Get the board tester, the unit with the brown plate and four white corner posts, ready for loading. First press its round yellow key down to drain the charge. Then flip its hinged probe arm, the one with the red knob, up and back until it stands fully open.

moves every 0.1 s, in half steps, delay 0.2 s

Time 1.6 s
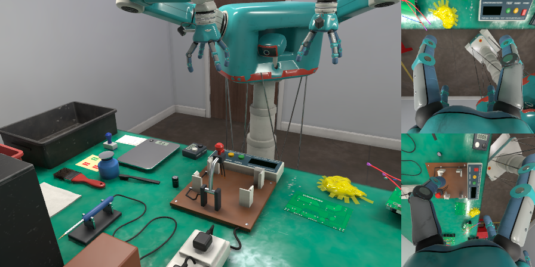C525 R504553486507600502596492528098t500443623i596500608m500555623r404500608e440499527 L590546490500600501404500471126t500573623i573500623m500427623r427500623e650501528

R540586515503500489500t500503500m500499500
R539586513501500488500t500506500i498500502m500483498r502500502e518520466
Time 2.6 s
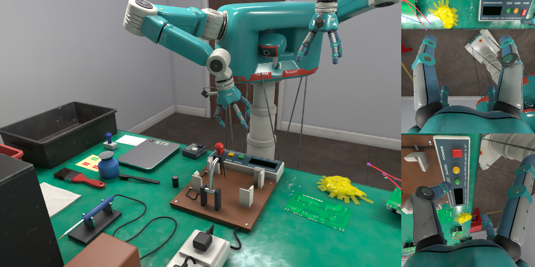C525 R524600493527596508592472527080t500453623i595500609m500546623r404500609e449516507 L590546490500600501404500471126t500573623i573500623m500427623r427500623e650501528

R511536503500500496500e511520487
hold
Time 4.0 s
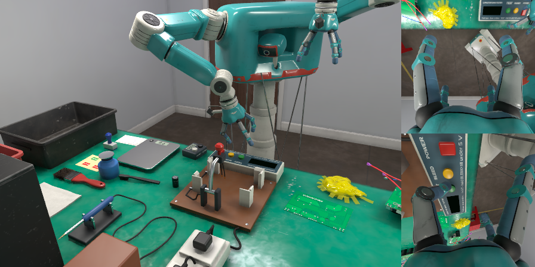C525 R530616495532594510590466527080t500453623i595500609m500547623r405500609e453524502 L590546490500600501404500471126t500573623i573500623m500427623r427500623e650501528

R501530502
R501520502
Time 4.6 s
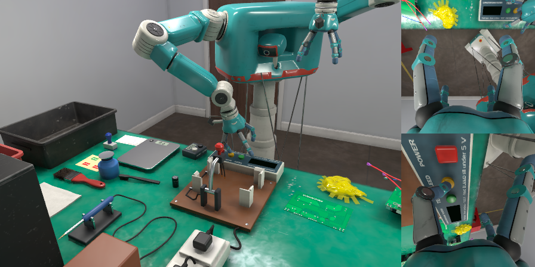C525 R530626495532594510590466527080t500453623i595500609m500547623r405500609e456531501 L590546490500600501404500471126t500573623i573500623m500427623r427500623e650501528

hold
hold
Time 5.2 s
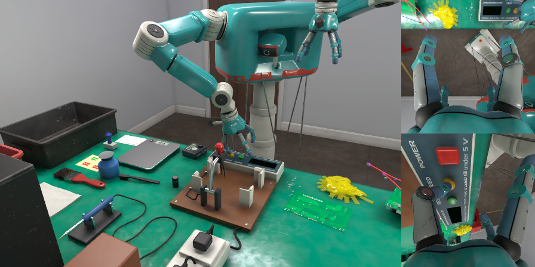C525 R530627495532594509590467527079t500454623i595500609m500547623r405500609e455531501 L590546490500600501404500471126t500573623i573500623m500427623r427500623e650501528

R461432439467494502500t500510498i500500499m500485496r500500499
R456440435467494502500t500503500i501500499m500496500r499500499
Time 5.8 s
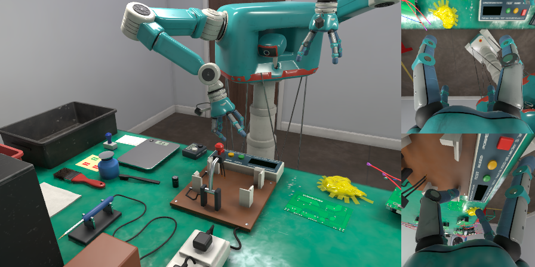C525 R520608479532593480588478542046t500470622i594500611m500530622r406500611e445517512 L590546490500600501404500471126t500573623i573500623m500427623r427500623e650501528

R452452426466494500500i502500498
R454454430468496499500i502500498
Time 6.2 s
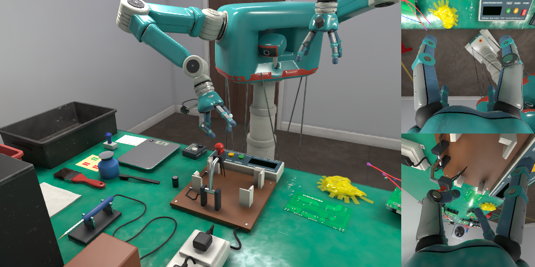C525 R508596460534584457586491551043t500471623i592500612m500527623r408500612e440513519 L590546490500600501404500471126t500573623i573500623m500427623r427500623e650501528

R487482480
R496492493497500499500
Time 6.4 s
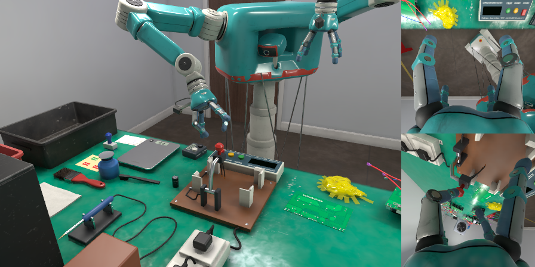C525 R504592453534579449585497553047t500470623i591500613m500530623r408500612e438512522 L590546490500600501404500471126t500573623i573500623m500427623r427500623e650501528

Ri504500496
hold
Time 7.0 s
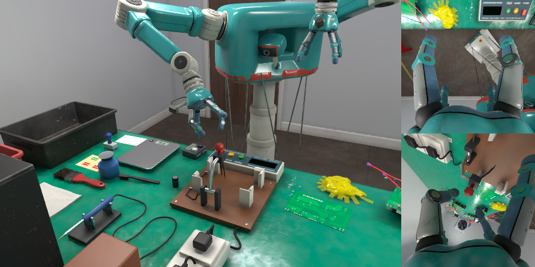C525 R502590450535577446585499553047t500469623i596500609m500530623r408500612e438511523 L590546490500600501404500471126t500573623i573500623m500427623r427500623e650501528

R515532476m500497501
R509518486t500502501m500497501
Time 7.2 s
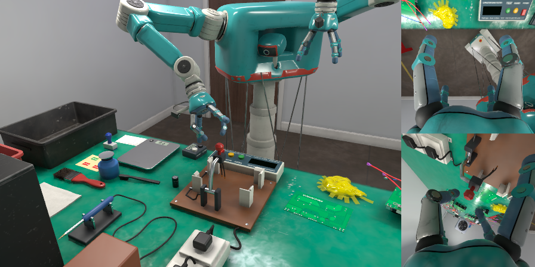C525 R504594447534576445585500552042t500472622i596500609m500527622r408500612e440514518 L590546490500600501404500471126t500573623i573500623m500427623r427500623e650501528

R504510495t500504500m500496500
Rt500505500m500495500
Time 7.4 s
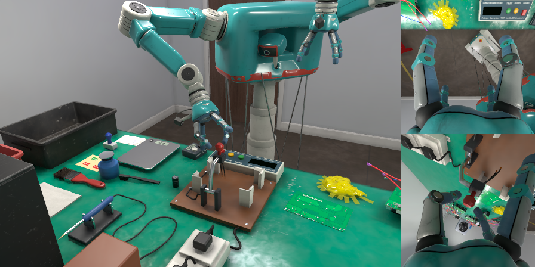C525 R506598444534577445585500552037t500475623i596500608m500525623r408500612e443517514 L590546490500600501404500471126t500573623i573500623m500427623r427500623e650501528

R500498500t500505500m500495500
Rt500504500m500495500
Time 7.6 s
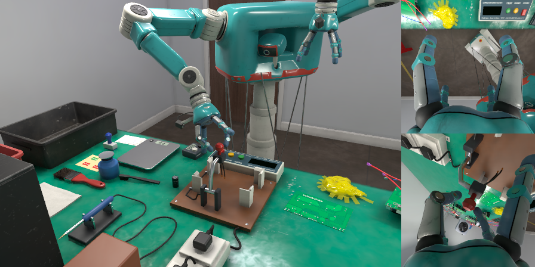C525 R507600443534577445586500552033t500476623i595500609m500523623r408500612e443518513 L590546490500600501404500471126t500573623i573500623m500427623r427500623e650501528

Rt500504500m500500499
Rt500504500m500501499
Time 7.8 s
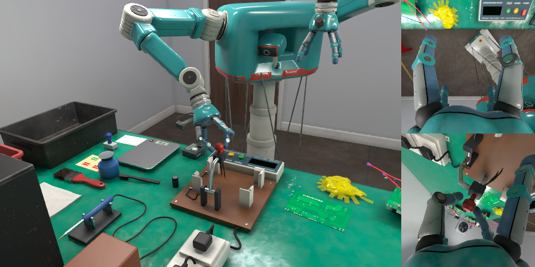C525 R507600443534577445586500552028t500480623i595500609m500521623r408500612e443518513 L590546490500600501404500471126t500573623i573500623m500427623r427500623e650501528

Rt500504500m500501500
Rt500504500
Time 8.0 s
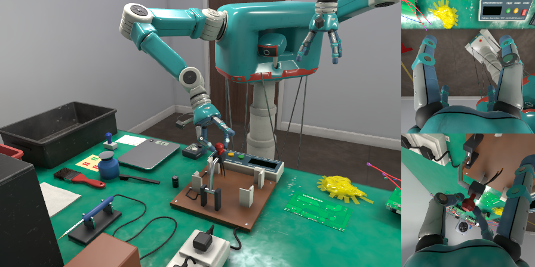C525 R507600443534577445585500552024t500482623i595500609m500520623r408500612e443518513 L590546490500600501404500471126t500573623i573500623m500427623r427500623e650501528

Rt500505500
Rt500501499i501500499m500496498
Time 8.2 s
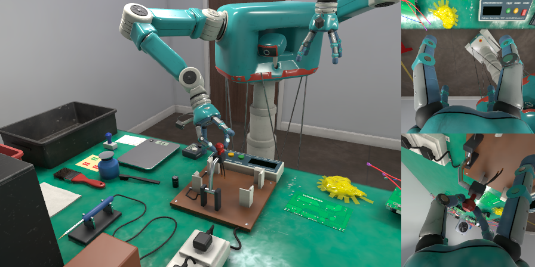C525 R507600443534577445586500552023t500484623i595500609m500521623r408500612e443518513 L590546490500600501404500471126t500573623i573500623m500427623r427500623e650501528

Rt500504497i499500500m500491496r498500498e498510501
Rt500507495i497500503m500486494r501500501e494520506
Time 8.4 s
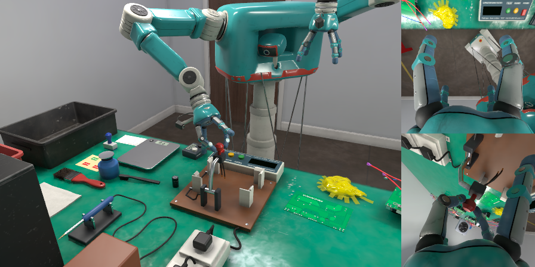C525 R507600443533577445586500552022t500486624i595500609m500522624r408500612e443518513 L590546490500600501404500471126t500573623i573500623m500427623r427500623e650501528

Rt500509495i495500504r503500503e489524510
Ri495500504r504500503e491526509
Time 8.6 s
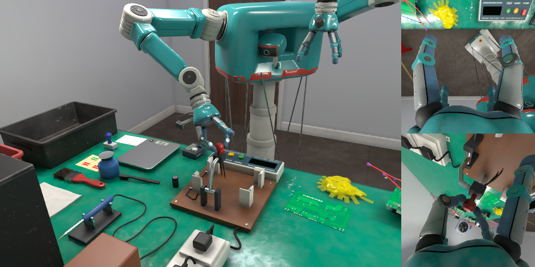C525 R507600443534577445586500552022t500485623i594500610m500520623r408500612e443519513 L590546490500600501404500471126t500573623i573500623m500427623r427500623e650501528

R500496500498500501500t500508496i495500504r504500503e489526510
Ri495500504r504500503e489528510
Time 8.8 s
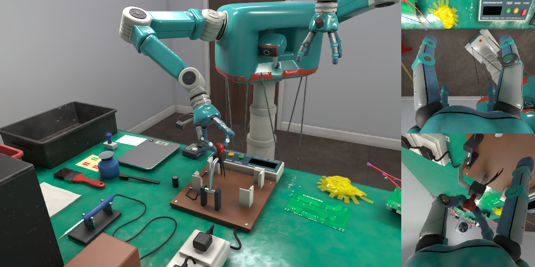C525 R507600443534577445586500552020t500486622i592500612m500519622r409500613e442522514 L590546490500600501404500471126t500573623i573500623m500427623r427500623e650501528

Re490528512 Le500502500
R501496502e492528511 Le500502500
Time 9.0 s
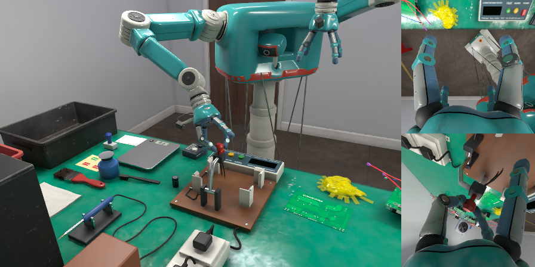C525 R507600443533577445586500552020t500486622i589500615m500519622r412500615e441524516 L590546490500600501404500471126t500573623i573500623m500427623r427500623e650501528

Re494530510
R496492497500498496500
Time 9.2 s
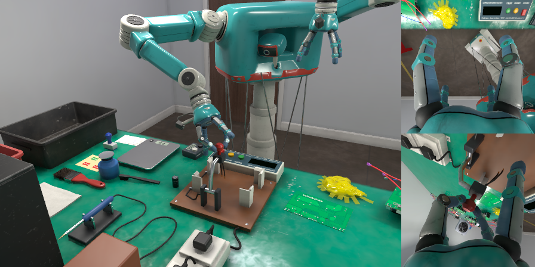C525 R507600443533576445586500552020t500486622i586500617m500519622r414500617e440527517 L590546490500600501404500471126t500573623i573500623m500427623r427500623e650501528

R492490489502500487500
R485486476504502478500
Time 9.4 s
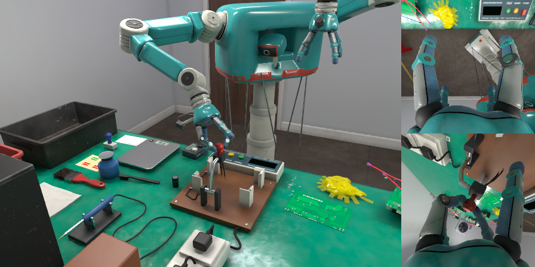C525 R507600443533576445586500551020t500486622i585500617m500519622r415500617e439530518 L590546490500600501404500471126t500573623i573500623m500427623r427500623e650501528

R480486470506502469500
R476486463505504466500e497506504
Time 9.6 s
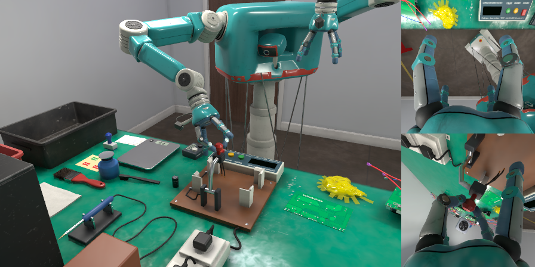C525 R506600442537575446586496552020t500486622i585500617m500519622r415500617e439530518 L590546490500600501404500471126t500573623i573500623m500427623r427500623e650501528

R474488459505506466500e499530503
R476492459505508466500
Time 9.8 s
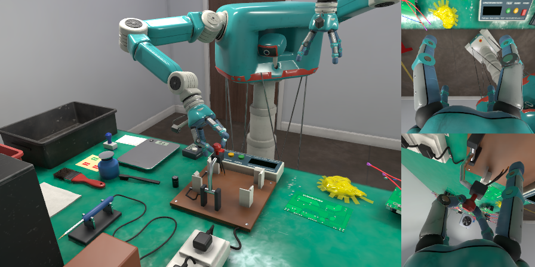C525 R504598438544572447585485551020t500486622i585500617m500519622r415500617e439529519 L590546490500600501404500471126t500573623i573500623m500427623r427500623e650501528

R476494459505510466500
R477498460507512467500
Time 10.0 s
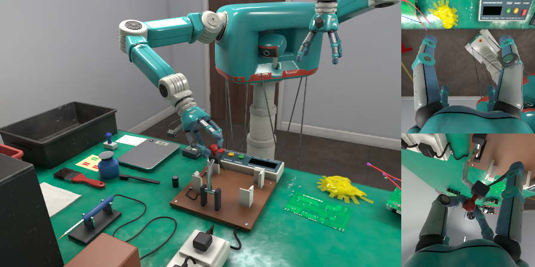C525 R501597434552567447584474548020t500486622i585500617m500519622r415500617e438532519 L590546490500600501404500471126t500573623i573500623m500427623r427500623e650501528

R478500462506514468500
R478504462506516469500
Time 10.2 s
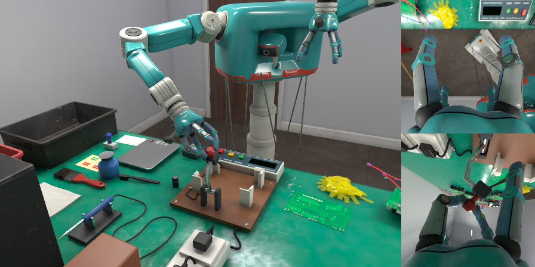C525 R499597429558561446581462544020t500486623i585500617m500519622r415500617e439538520 L590546490500600501404500471126t500573623i573500623m500427623r427500623e650501528

R478508462506518469500
R479512461507520471500
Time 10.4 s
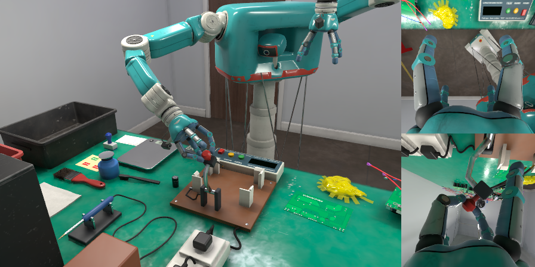C525 R496598425562556445578451538020t500485623i585500617m500519622r415500617e440544520 L590546490500600501404500471126t500573623i573500623m500427623r427500623e650501528

R479516464508522473500
R481518465509522475500
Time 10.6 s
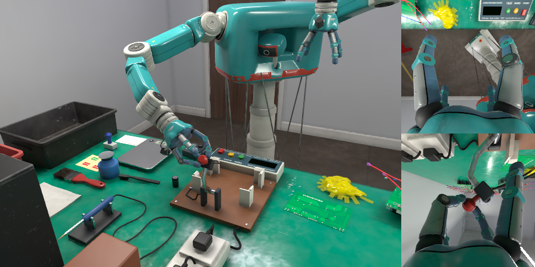C525 R494600421564550442575441532020t500485623i585500617m500519622r415500617e442550519 L590546490500600501404500471126t500573623i573500623m500427623r427500623e650501528

R482522466510522477500
R481526469510524477500
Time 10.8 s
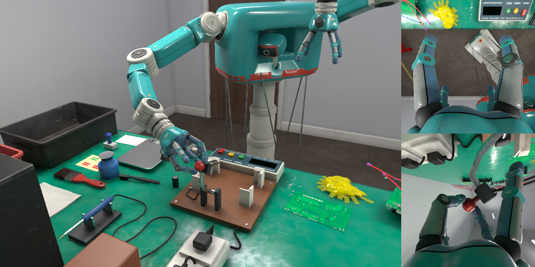C525 R491602417565546439570433524020t500485623i585500617m500519622r415500617e445555518 L590546490500600501404500471126t500573623i573500623m500427623r427500623e650501528

R483528473513526477500
R486532473515528481500
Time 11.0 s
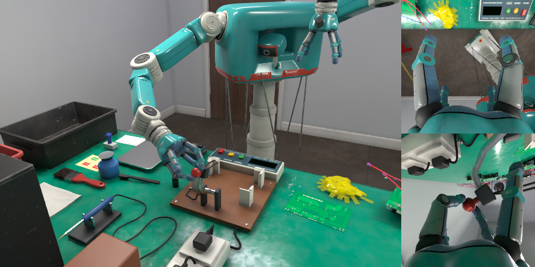C525 R490605413563543436565426515020t500485623i585500617m500519622r415500617e448559516 L590546490500600501404500471126t500573623i573500623m500427623r427500623e650501528

R488534477514526484500m500490496
R490534481513526486500
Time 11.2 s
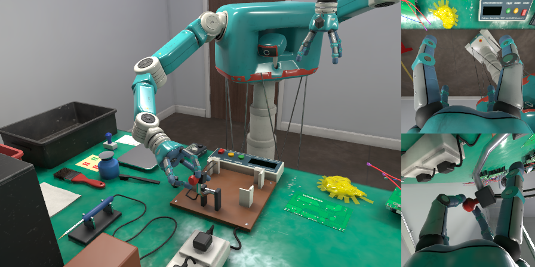C525 R488609410561541432559420505020t500485623i585500617m500519622r415500617e452562515 L590546490500600501404500471126t500573623i573500623m500427623r427500623e650501528

R492532484514524488500
R494526489511518490500
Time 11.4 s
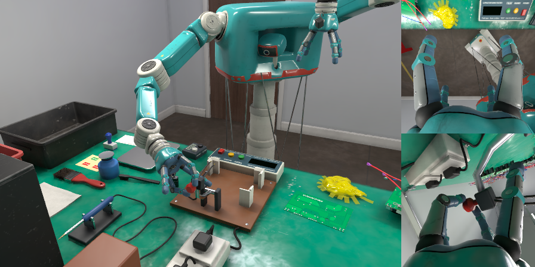C525 R487612408557541429556417497020t500485623i585500617m500519622r415500617e454564513 L590546490500600501404500471126t500573623i573500623m500427623r427500623e650501528

R496520493508514494500
R498512496505510497500
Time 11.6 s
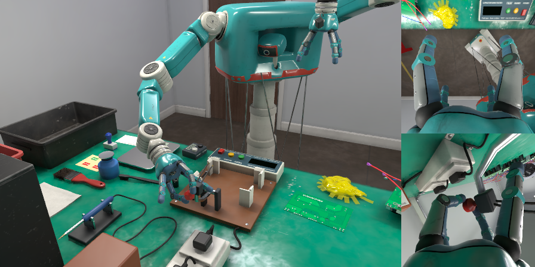C525 R486616406553542426550415488020t500485623i585500617m500519622r415500617e457565512 L590546490500600501404500471126t500573623i573500623m500427623r427500623e650501528

hold
hold
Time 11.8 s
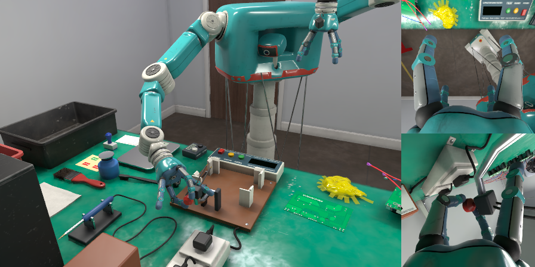C525 R485619404549543424546413480021t500485623i585500617m500519623r415500617e458566511 L590546490500600501404500471126t500573623i573500623m500427623r427500623e650501528

Rm500490496
R498500501t500504498m500495498
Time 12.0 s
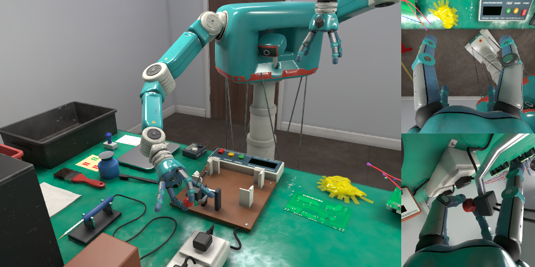C525 R485620404547543423545413479021t500485623i585500617m500519623r415500617e458566511 L590546490500600501404500471126t500573623i573500623m500427623r427500623e650501528

Rt500499500m500501500
R499498503t500498500m500501500
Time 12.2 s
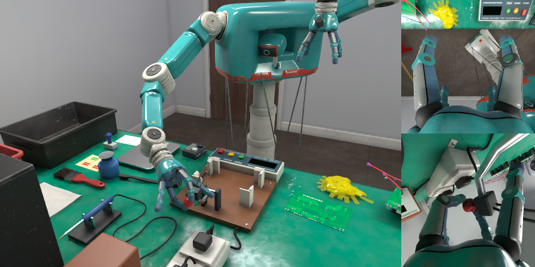C525 R485620404547544423545413479021t500485623i585500617m500519623r415500617e458566511 L590546490500600501404500471126t500573623i573500623m500427623r427500623e650501528

R498494505t500497500m500503500
R493490513t500497500m500504500
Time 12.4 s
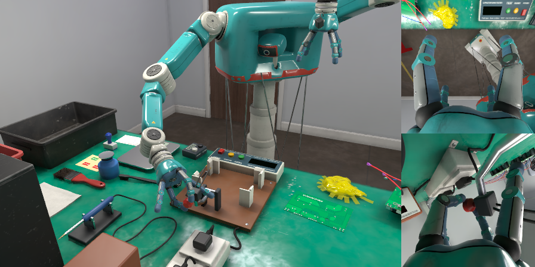C525 R485620404547544423545413478022t500484623i585500617m500520623r415500617e459567511 L590546490500600501404500471126t500573623i573500623m500427623r427500623e650501528

R487484523t500490499i504500497m500509500r496500497
R477470542502498499500t500480499i506500496m500516500r493500495
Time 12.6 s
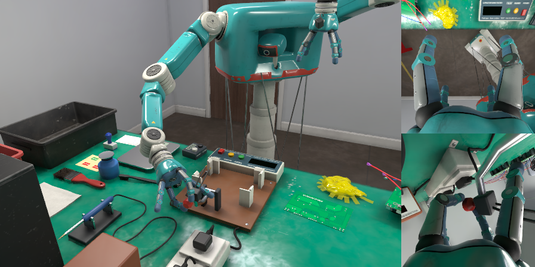C525 R484620404547544423545413479025t500482623i585500617m500521623r415500617e458566512 L590546490500600501404500471126t500573623i573500623m500427623r427500623e650501528

R468456560t500484500i506500495m500512500r493500495
R464436564t500492500i506500495m500508500r496500497
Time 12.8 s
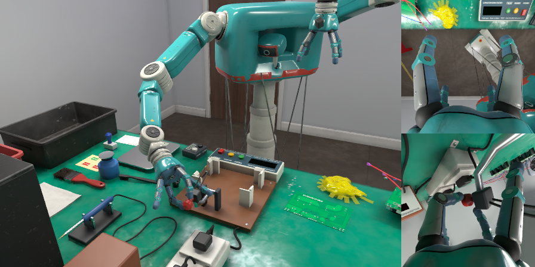C525 R483619406547543423545413479032t500478623i586500617m500524623r414500617e455565514 L590546490500600501404500471126t500573623i573500623m500427623r427500623e650501528

R469420557r496500497
R478414543i504500497r497500497
